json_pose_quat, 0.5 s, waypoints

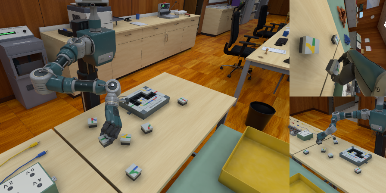R 567 -417 933, -14 -61 -78, 97 -23 0, 26, tips 15 18 124, 15 75 125, 6 43 64, -10 41 57, -22 41 52. Base. Camera 1042 -793 1515, -50 69 -53, 79 61 4
{"arm": {"position": [0.567, -0.417, 0.933], "rotation": [0.208, 0.737, 0.587, -0.262], "gripper": 0.026, "thumb": [0.015, 0.018, 0.124], "index": [0.015, 0.075, 0.125], "middle": [0.006, 0.043, 0.064], "ring": [-0.010, 0.041, 0.057], "little": [-0.022, 0.041, 0.052]}, "base": [0.000, 0.000, 0.000]}

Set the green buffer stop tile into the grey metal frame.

{"arm": {"position": [0.549, -0.380, 0.942], "rotation": [0.254, 0.610, 0.718, -0.218], "gripper": 0.011, "thumb": [0.016, 0.037, 0.120], "index": [0.017, 0.056, 0.121], "middle": [0.006, 0.044, 0.063], "ring": [-0.011, 0.043, 0.055], "little": [-0.021, 0.041, 0.051]}}
